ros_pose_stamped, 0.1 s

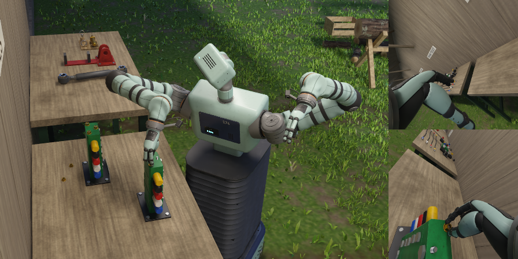R 565 -82 233, 1 -2 -100, 99 11 1, 0, tips 4 33 105, 21 46 105, 5 38 59. L 421 363 400, 33 0 -94, -94 0 -33, 81, tips 13 11 103, 20 -88 105, 5 -90 105. Base. Camera 1702 627 1157, -78 -37 -51, -45 89 4
right_pose: {position: {x: 0.5647, y: -0.0822, z: 0.2332}, orientation: {x: 0.666, y: 0.746, z: -0.006, w: 0.011}}
right_gripper: {position: 0.0000}
right_thumb: {thumb_x: 0.0039, thumb_y: 0.0327, thumb_z: 0.1047}
right_index: {index_x: 0.0213, index_y: 0.0464, index_z: 0.1051}
right_middle: {middle_x: 0.0051, middle_y: 0.0377, middle_z: 0.0594}
left_pose: {position: {x: 0.4209, y: 0.3629, z: 0.3995}, orientation: {x: -0.696, y: 0.698, z: -0.117, w: 0.120}}
left_gripper: {position: 0.0806}
left_thumb: {thumb_x: 0.0128, thumb_y: 0.0107, thumb_z: 0.1032}
left_index: {index_x: 0.0199, index_y: -0.0877, index_z: 0.1048}
left_middle: {middle_x: 0.0051, middle_y: -0.0897, middle_z: 0.1054}
base: {forward: 0.0000, left: 0.0000, turn_left: 0.000}

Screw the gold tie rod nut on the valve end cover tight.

right_pose: {position: {x: 0.5648, y: -0.0822, z: 0.2332}, orientation: {x: 0.666, y: 0.746, z: -0.006, w: 0.011}}
right_thumb: {thumb_x: 0.0144, thumb_y: 0.0397, thumb_z: 0.1037}
right_index: {index_x: 0.0178, index_y: 0.0378, index_z: 0.1015}
right_middle: {middle_x: 0.0051, middle_y: 0.0376, middle_z: 0.0589}
left_pose: {position: {x: 0.4210, y: 0.3630, z: 0.3995}, orientation: {x: -0.696, y: 0.698, z: -0.116, w: 0.120}}
left_thumb: {thumb_x: 0.0131, thumb_y: 0.0108, thumb_z: 0.1032}
left_index: {index_x: 0.0204, index_y: -0.0894, index_z: 0.1039}
left_middle: {middle_x: 0.0051, middle_y: -0.0899, middle_z: 0.1054}
base: {forward: 0.0000, left: -0.0001, turn_left: 0.000}
